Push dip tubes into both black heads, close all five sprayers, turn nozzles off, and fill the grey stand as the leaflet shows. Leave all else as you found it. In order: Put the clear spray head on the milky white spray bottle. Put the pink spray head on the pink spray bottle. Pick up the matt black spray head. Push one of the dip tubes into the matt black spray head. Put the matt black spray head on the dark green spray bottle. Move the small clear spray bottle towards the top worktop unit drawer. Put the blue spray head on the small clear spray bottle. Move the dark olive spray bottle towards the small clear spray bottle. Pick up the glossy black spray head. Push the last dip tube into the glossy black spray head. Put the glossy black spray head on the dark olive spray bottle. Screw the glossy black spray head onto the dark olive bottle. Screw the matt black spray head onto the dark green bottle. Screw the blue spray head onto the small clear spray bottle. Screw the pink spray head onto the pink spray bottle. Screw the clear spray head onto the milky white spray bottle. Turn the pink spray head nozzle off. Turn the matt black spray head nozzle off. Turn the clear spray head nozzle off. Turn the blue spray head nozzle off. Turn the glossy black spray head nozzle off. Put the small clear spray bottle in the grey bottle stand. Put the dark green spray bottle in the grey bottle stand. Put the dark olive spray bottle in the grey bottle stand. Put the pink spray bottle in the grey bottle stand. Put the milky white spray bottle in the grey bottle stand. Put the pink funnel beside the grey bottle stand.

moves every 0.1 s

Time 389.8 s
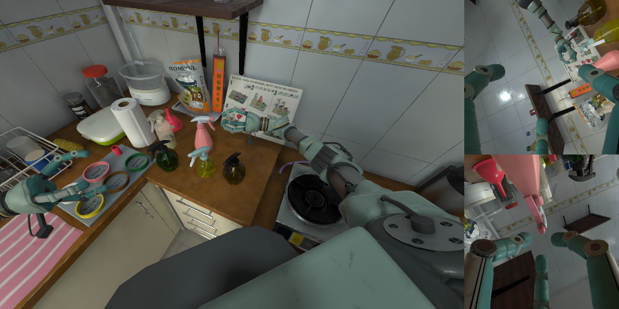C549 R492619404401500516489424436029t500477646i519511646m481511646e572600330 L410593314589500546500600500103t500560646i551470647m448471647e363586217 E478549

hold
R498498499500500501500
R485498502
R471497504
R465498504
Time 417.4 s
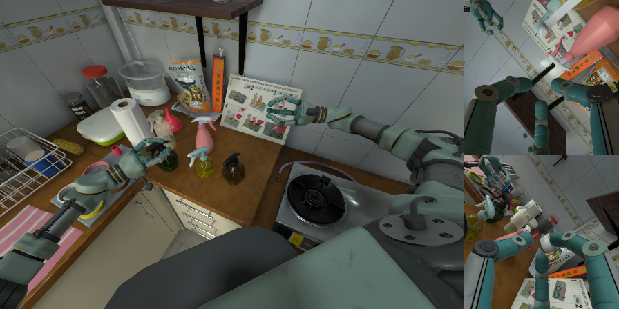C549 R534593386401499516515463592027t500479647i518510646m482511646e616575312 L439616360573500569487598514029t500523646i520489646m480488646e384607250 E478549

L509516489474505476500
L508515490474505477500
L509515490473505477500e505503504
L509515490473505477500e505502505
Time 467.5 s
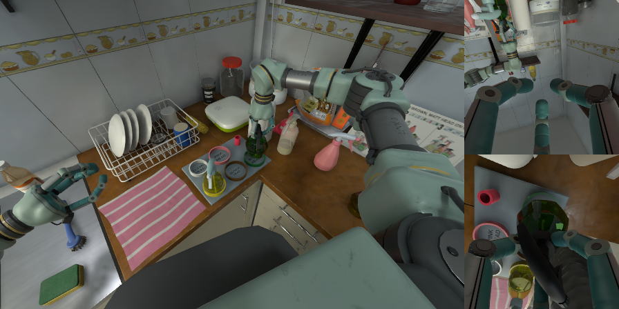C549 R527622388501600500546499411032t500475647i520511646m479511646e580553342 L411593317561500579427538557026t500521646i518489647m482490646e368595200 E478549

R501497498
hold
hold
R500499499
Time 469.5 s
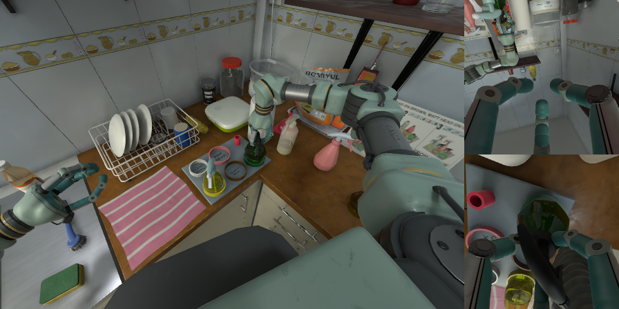C549 R527632388498600502546503411033t500475647i521511646m479512646e580560342 L411593317561500579427538557026t500521646i518489647m482490646e368595201 E478549

Rt500497500i502501500m498501500
Rt500497500i503501500m497501500
Rt500492500i507504500m493504500
Rt500491500i510506500m490506500
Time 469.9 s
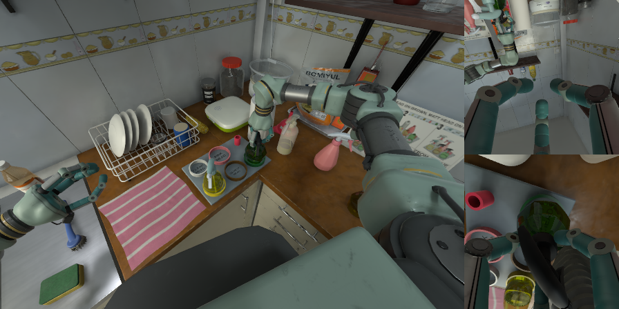C549 R527633388498600502546502411040t500471647i524513646m476514646e580560341 L411593317561500579427538557026t500521646i518489647m482490646e368595200 E478549

Ri507505500m493504500
hold
hold
hold
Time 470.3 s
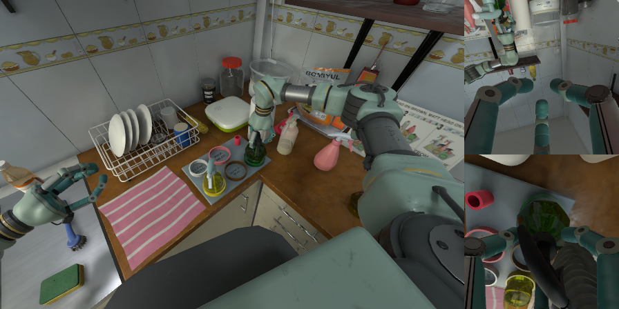C549 R527633388498600502546502411058t500463647i532518646m468518646e580560341 L411593317561500579427538557026t500521646i518489647m482490646e368595200 E478549

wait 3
R500499499
hold
hold
E492500
R501499499 E469500
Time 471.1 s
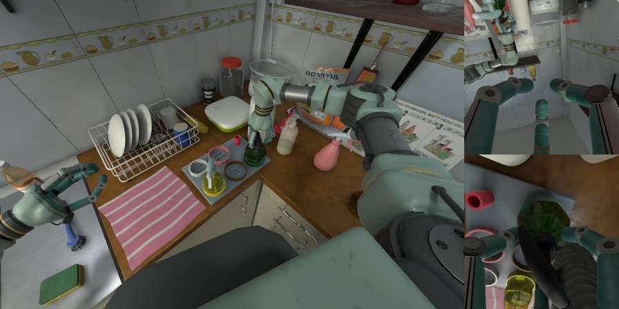C549 R526633388498600502546502411058t500463647i532518646m468518646e580560342 L411593317561500579426538556026t500521646i518489647m482490646e369595199 E477549

E441500
E422500
E425500
E449500
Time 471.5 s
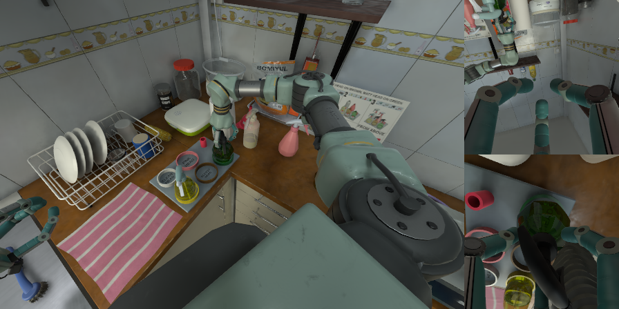C549 R483633390498600501569502427058t500463647i532518646m468518646e547560359 L391593289537500593414538534026t500521646i518489647m482490646e382595165 E462549

hold
hold
hold
hold
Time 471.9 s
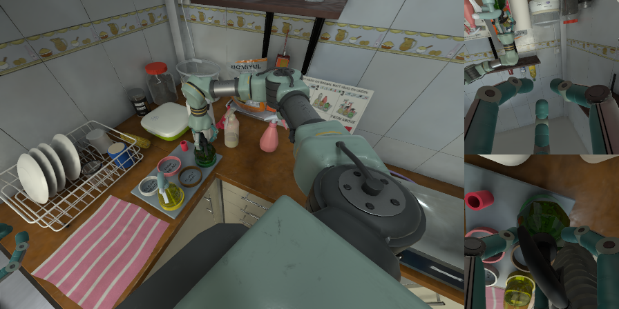C549 R468633387497600501575502434058t500463647i532518646m468518646e535560363 L386593279528500596411538526026t500521646i518489647m482490646e389595155 E456549

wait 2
R499483499t500496500i504502501m496502501
R498468498t500492500i507504501m493504501
R498455498i506504500m494504500
R502452497
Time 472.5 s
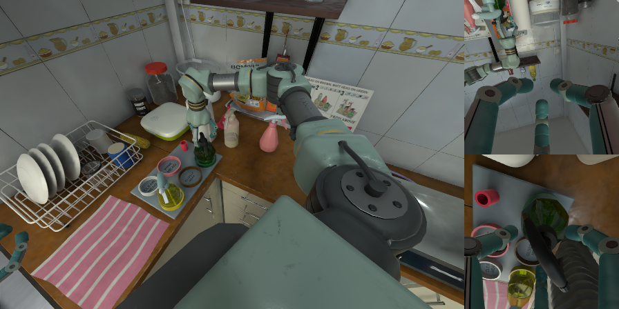C549 R468626387497600501575503434070t500457647i537521647m463521647e535556363 L386593279528500596411538526026t500521646i518489647m482490646e389595155 E456549

R517459495
R535469492
R553482489
R564492487500499499500
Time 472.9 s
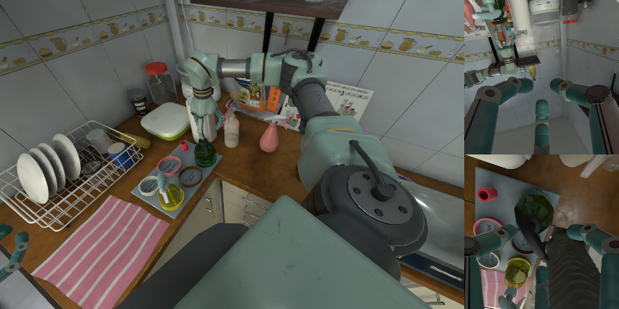C549 R477614385497600501575503434074t500455647i539522646m461522647e546550363 L387593279528500596411538526026t500521646i518489647m482490646e389595155 E456549

R569498486
R570500486
R569501485
R569501485499500499500
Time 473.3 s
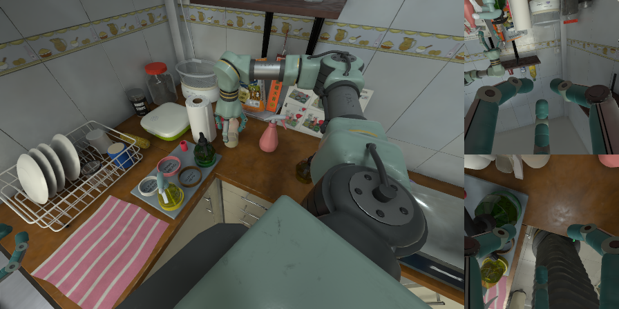C549 R499614381498600501576503435074t500455647i539522646m461522647e567550358 L386593279528500596411538526026t500521646i518489647m482490646e388595155 E456549

R569501485
R569500485
R570501485
R570501485
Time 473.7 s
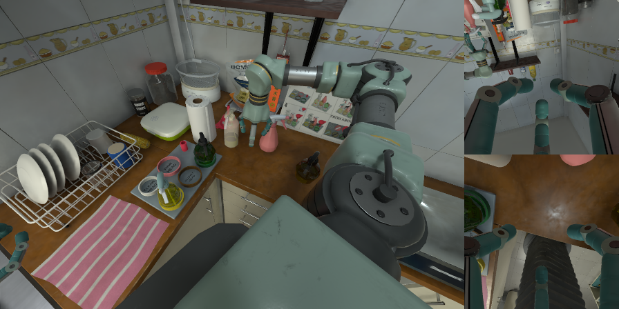C549 R522615376498600501576502435074t500455647i539522646m461522647e588551347 L386593280528500596411538526026t500521646i518489647m482490646e388595155 E456549

R570501484
R569500484499499499500
R569500484
R568500485e538505452
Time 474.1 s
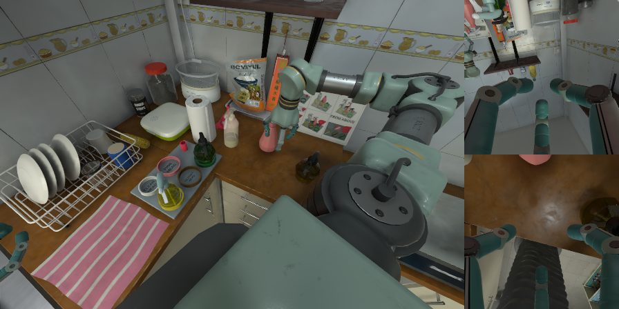C549 R546615371499600500576501435074t500455647i539522646m461522647e605553332 L386593280528500596411538526026t500521646i518489647m482490646e388595155 E456549

R569501485e536506450
R569501485e532505450
R569501485500500499500e528500451
R565500485e523499454
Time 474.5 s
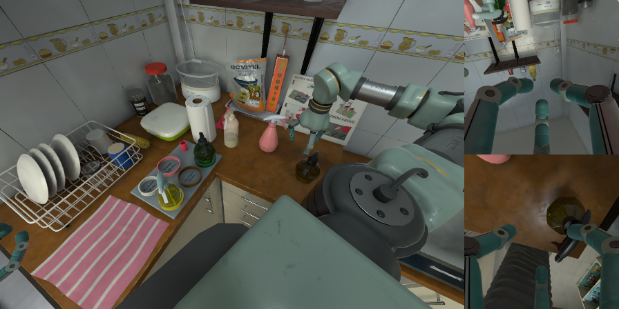C549 R569616367499600500576501435074t500455647i539522646m461522647e617554314 L386593280528500596411538526026t500521646i518489647m482490646e388595155 E456549

R546499489
R525499494
hold
hold
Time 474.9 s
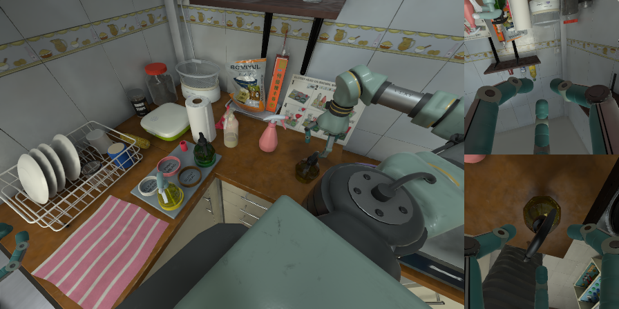C549 R580616365499600500576500435074t500455647i539522646m461522647e620554307 L386593280528500596411538526026t500521646i518489647m482490646e388595156 E456549

hold
hold
R500514496500501500500
R500530495
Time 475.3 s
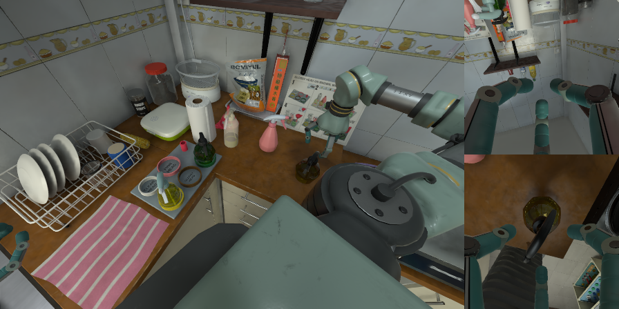C549 R581617364500600500576500435074t500455647i539522646m461522647e620554306 L386593280528500596411538526026t500521646i518489647m482490646e388595155 E456549

R500540496500501499500
R500539498e498511504
R500532498e497511505
R500525498e498510503
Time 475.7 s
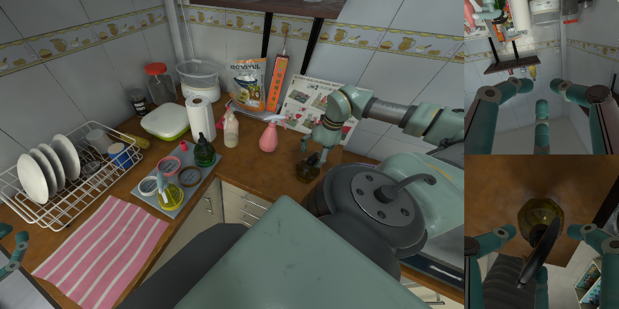C549 R581629364501600499576499435074t500455647i539522646m461522647e620557308 L386593280528500596411538526026t500521646i518489647m482490646e388595156 E456549

R500515498
hold
hold
hold
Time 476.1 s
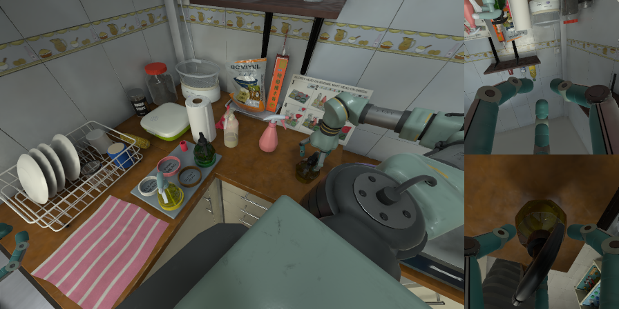C549 R581635363501600500576499434074t500455647i539522646m461522647e620559308 L386593280528500596411538526026t500521646i518489647m482490646e388595155 E456549

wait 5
Rt500505500i496498500m504497500
hold
Rt500505500i496498500m504497500
Rt500506500i496497500m504498500
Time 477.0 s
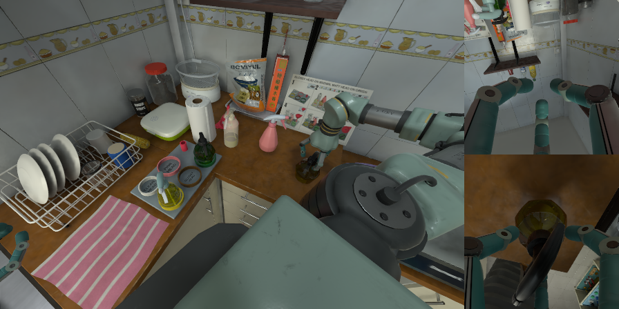C549 R581635363501600500576499434066t500459647i536521646m464520647e620559308 L386593280528500596411538526026t500521646i518489647m482490646e388595155 E456549

Rt500506500i496497500m505498500
Rt500506500i496497500m505498500
Rt500506500i496498500m504498500
Rt500506500i496498500m504497500
